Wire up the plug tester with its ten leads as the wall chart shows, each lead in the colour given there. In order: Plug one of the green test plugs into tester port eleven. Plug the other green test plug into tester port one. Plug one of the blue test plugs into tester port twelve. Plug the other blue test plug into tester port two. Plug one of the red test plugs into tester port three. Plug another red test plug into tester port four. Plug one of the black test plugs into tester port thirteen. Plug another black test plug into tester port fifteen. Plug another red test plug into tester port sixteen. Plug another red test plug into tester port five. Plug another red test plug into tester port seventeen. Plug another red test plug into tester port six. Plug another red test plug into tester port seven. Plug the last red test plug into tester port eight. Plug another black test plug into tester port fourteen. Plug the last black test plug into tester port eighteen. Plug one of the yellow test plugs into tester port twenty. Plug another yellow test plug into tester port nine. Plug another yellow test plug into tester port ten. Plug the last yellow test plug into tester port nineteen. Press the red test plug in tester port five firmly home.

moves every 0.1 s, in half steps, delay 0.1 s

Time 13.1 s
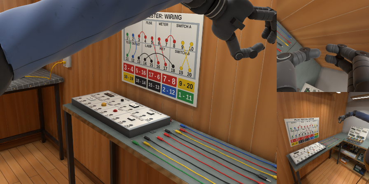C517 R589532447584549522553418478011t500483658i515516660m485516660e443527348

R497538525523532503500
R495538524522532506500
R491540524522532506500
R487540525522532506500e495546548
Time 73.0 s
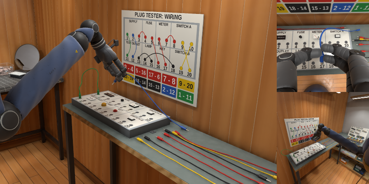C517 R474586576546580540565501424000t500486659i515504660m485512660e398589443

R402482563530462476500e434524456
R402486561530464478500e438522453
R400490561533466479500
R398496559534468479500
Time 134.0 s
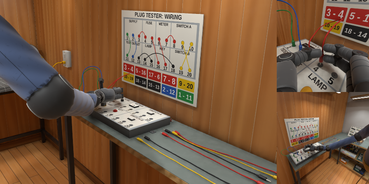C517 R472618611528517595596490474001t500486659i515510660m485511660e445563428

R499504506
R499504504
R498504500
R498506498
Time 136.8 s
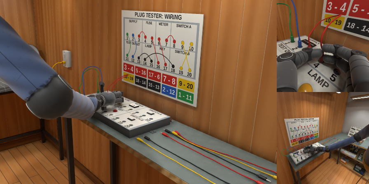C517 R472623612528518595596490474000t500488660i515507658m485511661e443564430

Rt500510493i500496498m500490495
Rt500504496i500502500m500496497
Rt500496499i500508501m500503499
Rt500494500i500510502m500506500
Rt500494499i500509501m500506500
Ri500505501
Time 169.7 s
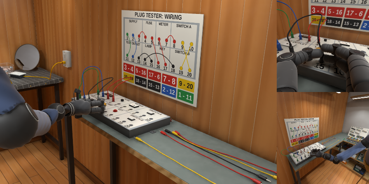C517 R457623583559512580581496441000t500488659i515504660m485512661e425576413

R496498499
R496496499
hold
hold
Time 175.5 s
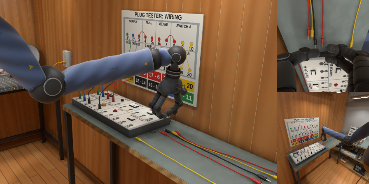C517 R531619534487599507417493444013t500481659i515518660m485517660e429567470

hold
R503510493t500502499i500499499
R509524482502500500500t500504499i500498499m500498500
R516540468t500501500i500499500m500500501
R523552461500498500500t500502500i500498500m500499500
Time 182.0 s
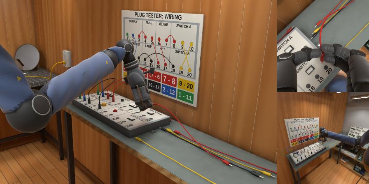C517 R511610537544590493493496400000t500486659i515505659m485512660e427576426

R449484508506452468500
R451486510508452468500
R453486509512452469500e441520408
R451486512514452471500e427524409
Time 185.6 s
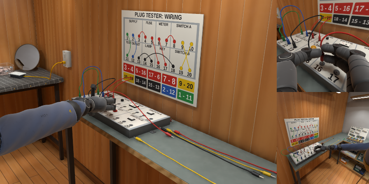C517 R465619573527525593596503471000t500486659i515505659m485512660e412578389

R497504505
R497504505
R498506502
R498506500
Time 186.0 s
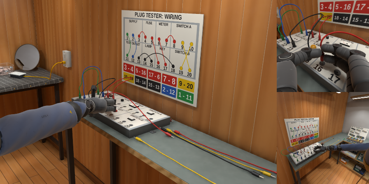C517 R465621574527525593596504471000t500486659i515505659m485512660e411578390

R498506498
hold
hold
hold
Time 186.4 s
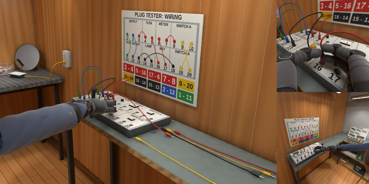C517 R465621574527525593596504471000t500486659i515505659m485512660e411578390

R498506500t500510494i500494497m500492496
R498510500t500512493i500493497m500490495
R498512498i500493496
R498512498500500498500t500512492
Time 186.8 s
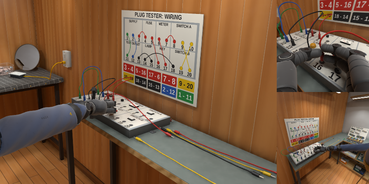C517 R465623574527525593596504471000t500486660i515503659m485512660e411579390

R498512498t500513492i500493496
R496514501m500490495
R498516500
R498520500
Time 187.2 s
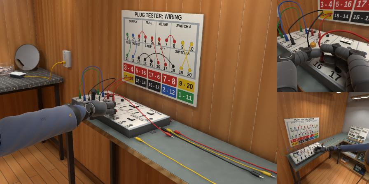C517 R465624574527524593596503471000t500486660i515503658m485512660e410579391

hold
hold
R498504500e505496497
R498498498e507496494
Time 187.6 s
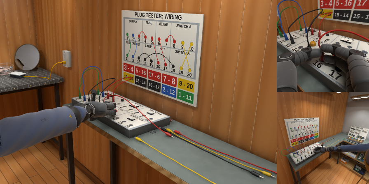C517 R465624574527524593596503471000t500486660i515503658m485512660e411579391

R498496500e503496495
Re502498498
hold
hold
Rt500511492i500495497m500491495
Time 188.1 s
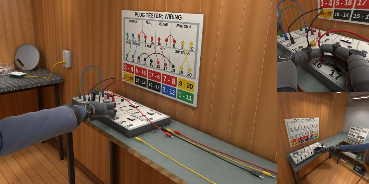C517 R465624574527525593596503471000t500486660i515503658m485512660e411579391

Rt500505495i500503499m500496497
Rt500498498i500511501m500502499
Rt500495500i500513502m500505500
Rt500495499i500512502m500505500
Rt500497500i500506501
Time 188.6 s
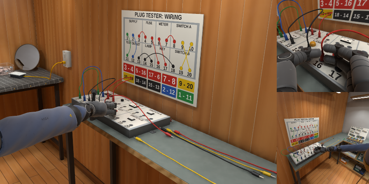C517 R465624574527525593596503471011t500482659i515515660m485516660e411579391

Ri500502500m500501500
hold
R496498499
R495496497
R497494495
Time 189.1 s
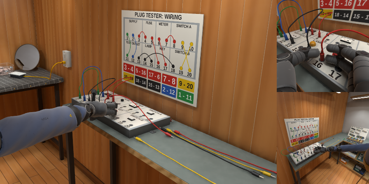C517 R465624574527525593596503471014t500481659i515517660m485517660e411579390

R496488489
R493484483
R489478478
R487468464
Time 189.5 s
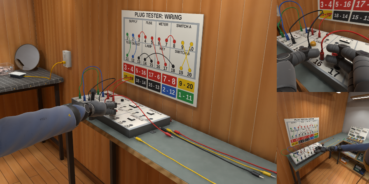C517 R464622571527525593596503471014t500481659i515517660m485517660e411577386

R485458448
R503452436496492501500e530454429
R532448436490478502500e581424435
R557452448482468502500e605412456
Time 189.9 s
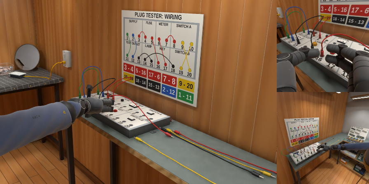C517 R464614559524527593597503475014t500481659i515517660m485517660e417568373

R564464463478462500500e609416484
R562470475476460501500
R561474480473462499500
R557476480471466498500
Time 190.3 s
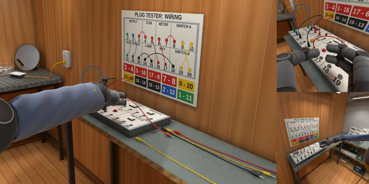C517 R476607551501541591600501499014t500481659i515517660m485517660e438552373

R555478481471466496500
R556480483470466494500
R558482482468466492500
R558486484465468491500
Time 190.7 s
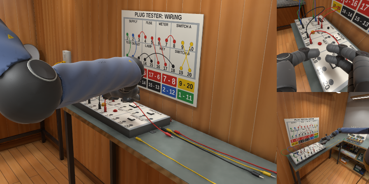C517 R488604547483558580598499522014t500481659i515517660m485517660e457538382

R560488484465468487500
R560492484462468483500
R564494483459470480500
R568498482456470476500
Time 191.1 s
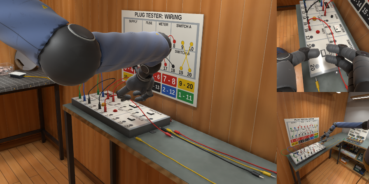C517 R502603542474579555589497545014t500481659i515517660m485517660e472523399

R568502482456470472500e561418612
R566508483455474468500e552418608
R564512481456476466500e547412601
R563516479458478464500e538416596
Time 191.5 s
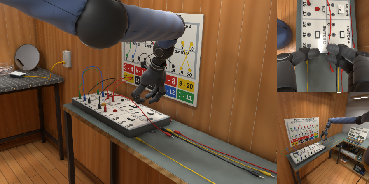C517 R515606537483594529579496561014t500481659i515517660m485517660e482507418

R565520479460482461500e529424594
R565526479461486461500e521436592
R563532479469488466500e510464582
R554536483476492474500
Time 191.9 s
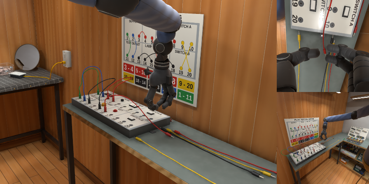C517 R531613531507600500569495572014t500481659i515517660m485517660e487494434

R531540490487496484500
R511534496
hold
R498500500
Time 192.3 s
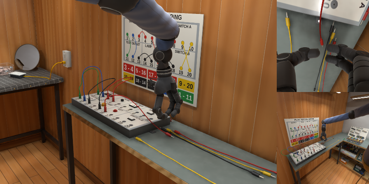C517 R535620529513599495567495574014t500481659i515517660m485517660e486497439

R496496503
hold
hold
R498504500503498504500t500502500i500498500m500498500
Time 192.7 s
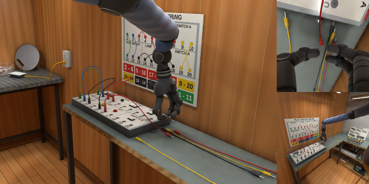C517 R535620530514599495567494574014t500481659i515517660m485517660e486497439

R496510501506494507500t500502499i500498499m500499499
R494520499508488511500t500501500i500499500m500501500
R492526500511484514500i500499500m500499500
R494532499513482516500m500499501
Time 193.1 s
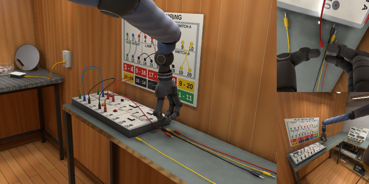C517 R535623530508600500563495578011t500483658i515516660m485517659e485499437

R492532502516482517500
R492538502513482516500
R492540502511484514500
R495536503508490509500
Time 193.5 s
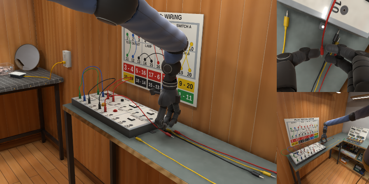C517 R533632530495600509553495585010t500482659i515515660m485515660e483504438

R496532499505496503500
R490520492e497510507
R489508484
R491504486
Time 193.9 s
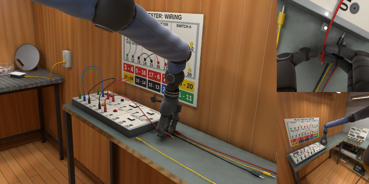C517 R532638529492599511550494586010t500482659i515515660m485515660e483506437

R492510489
R496506499
hold
hold
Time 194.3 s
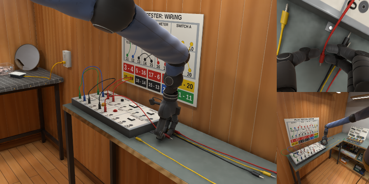C517 R532639528493599512550494586010t500482659i515515660m485515660e483507436

R496500501m500501501
Rt500501500
R496498501m500502501
R494492501
R492486502
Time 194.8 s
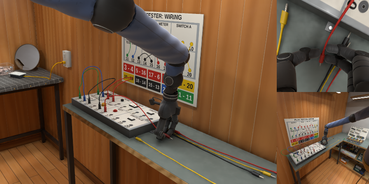C517 R531639528493599511550494586010t500483659i515515660m485516660e483507435

R495486503
Rm500499500
hold
hold
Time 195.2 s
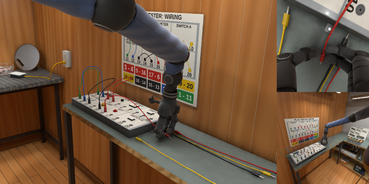C517 R531638528492599512550494586010t500483659i515515660m485515660e483506435

hold
Rt500505500i500495500m500495500
hold
Rt500499500i500495500m500500499
Ri500494499m500501499
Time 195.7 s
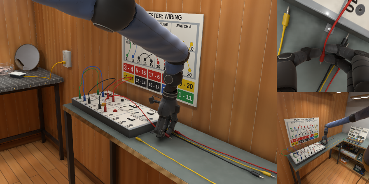C517 R531638528492599512550494586005t500485660i515513661m485514661e483506435

Rt500499499i500494499
Ri500494499
Ri500494500
Ri500499500
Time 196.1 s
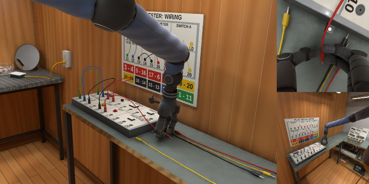C517 R531638528492599512550494586006t500483659i515507661m485515660e483506435

Rt500504498i500499498m500498499
Rt500505498i500498498m500496499
hold
hold
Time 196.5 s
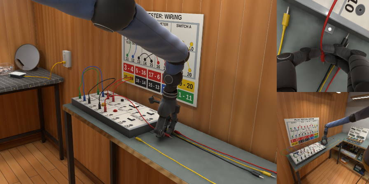C517 R531638528492599512550494586004t500484659i515507660m485515660e483506435

R496494499
R496488499
R498478500
R498462500
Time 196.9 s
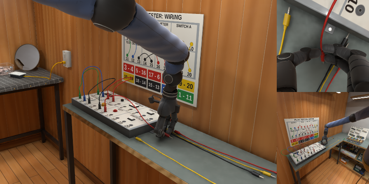C517 R531636528493599512550494586003t500485659i515507660m485514660e483506434

R496452501
R498452500
R496462501
R498478500
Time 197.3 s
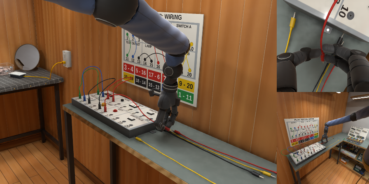C517 R531628528493599512551493586003t500485659i515507660m485514660e485502431

hold
hold
hold
R496496501
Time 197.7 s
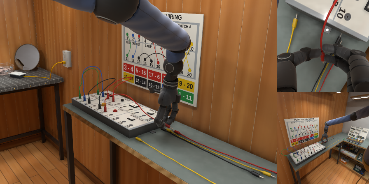C517 R531627528492599512550494586003t500485659i515507660m485514660e485501431

R495490503t500505498i500496498m500496498
R487472509t500507497i500495497m500494497
R483452516503502505500
R480438520510506520500i500495497
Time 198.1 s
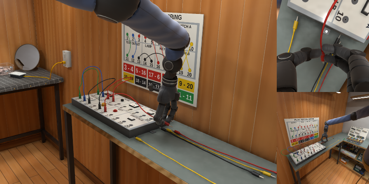C517 R529622530491599513551494586002t500486658i515506660m485514660e485500430

R476434523517512533500
R471438528521516543500e498502511
R466444531526520546500e495512505
R459450539528522545500e489524498
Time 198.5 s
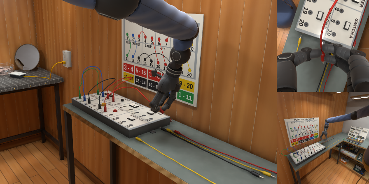C517 R522608537465588531563497577002t500486658i515506660m485514660e485499429

R451458540529522543500e487534488
R444466546533524542500e483550477
R440472547535526540500
R437478551534528538500
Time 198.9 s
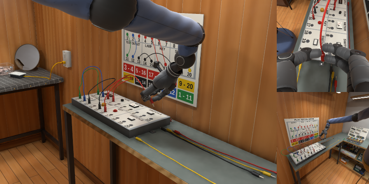C517 R512602546452570553574501567002t500486658i515506660m485514660e482509422

R434484556534530536500
R433492561533532530500e446598444
R435500560530534527500e447584439
R433506564527534523500e445580448
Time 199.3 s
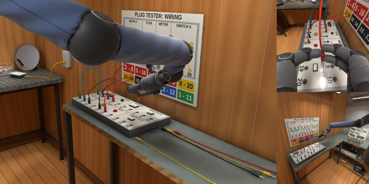C517 R499600559453546576587506550002t500486658i515506660m485514660e472527410

R431516571524534520500e432596465
R435534572522534516500e421608481
R445560570517536513500e414612499
R458568576512530510500e424596528
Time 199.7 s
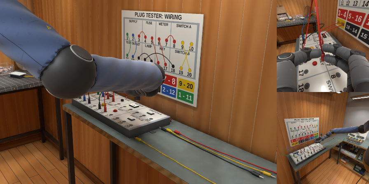C517 R487606574468530590595511530002t500486658i515506660m485514660e458546406

R466562586507520505500e447570560
R470544596502512502500e469544578
R472526595e482528581
R476510582e490516571
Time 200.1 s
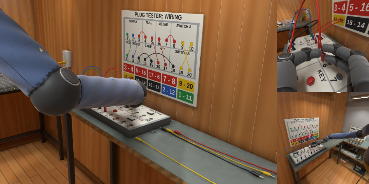C517 R481616593475527593597513522002t500486658i515506660m485514660e451556420

R482502561e495508554
R487500535e497504533
R493498516e499502516
Re499500506
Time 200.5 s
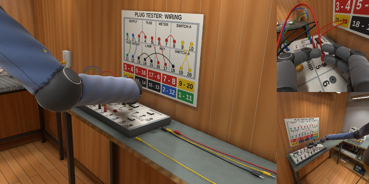C517 R479617602476527593597513521002t500486658i515506660m485514660e450558428

hold
hold
hold
R498504498502502498500
R499508496
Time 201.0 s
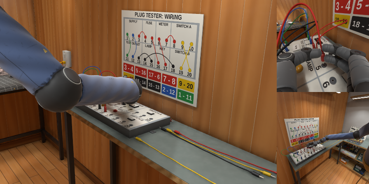C517 R479617602476527593597513521002t500486659i515506660m485514660e449558428

R497508496502500498500
R496506503
R495506505
R497506507
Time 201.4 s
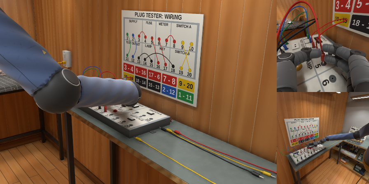C517 R479619602477526594597511521002t500486659i515506660m485514660e449559428

R499506504
R498504502
R496504499
R496504499
